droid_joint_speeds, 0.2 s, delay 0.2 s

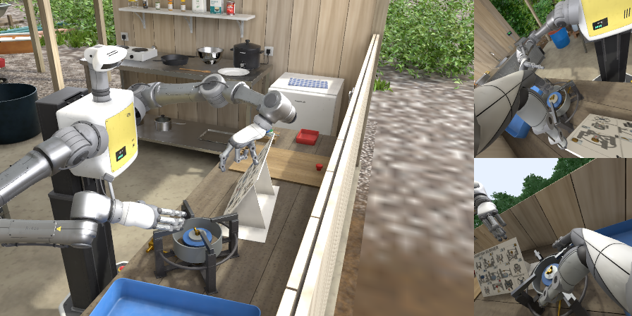R joints -37 76 29 122 -60 30 -154, 436 -355 251, 20 84 -50, 97 -24 0, 104, tips 9 -10 133, 25 113 135, 7 113 135, -11 113 131. L joints 109 13 -107 32 -14 100 77, 611 -122 322, -5 2 -100, 77 64 -3, 104, tips 9 10 133, 25 -112 135, 7 -113 136, -11 -43 71. Torso joints 714. Base. Camera 851 -1273 933, -19 87 -45, 97 22 3

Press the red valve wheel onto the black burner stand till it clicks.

[0.00, -0.02, 0.00, -0.01, 0.01, 0.02, -0.02, 0.00, 0.000, 0.000, 0.000, 0.000, 0.000, 0.000, 0.000, 0.000, 0.000, 0.000, 0.000, 0.000, 0.00, -0.01, 0.00, -0.01, 0.00, 0.00, 0.01, 0.00, 0.000, 0.000, 0.000, 0.000, 0.000, 0.000, 0.000, 0.000, 0.000, 0.000, 0.000, 0.000, 0.000, 0.033, 0.276, 0.00]
